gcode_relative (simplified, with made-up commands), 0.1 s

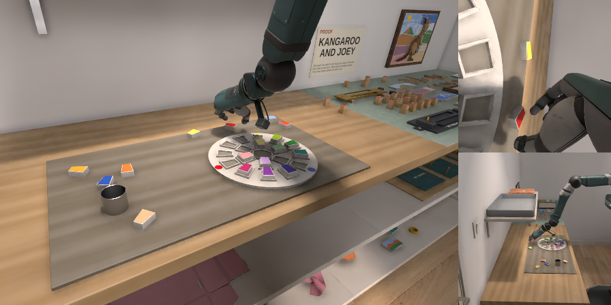R 723 -27 40, 45 -50 -74, 76 65 2, 24, tips 15 20 125, 16 74 126, 6 44 74. Base. Camera 134 352 318, 74 -46 -48, -51 -86 4

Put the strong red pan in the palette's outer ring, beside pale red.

G91 G1 X4.1 Y3.6 Z-1.7 A-0.1 B0.0 C0.6 S24.0
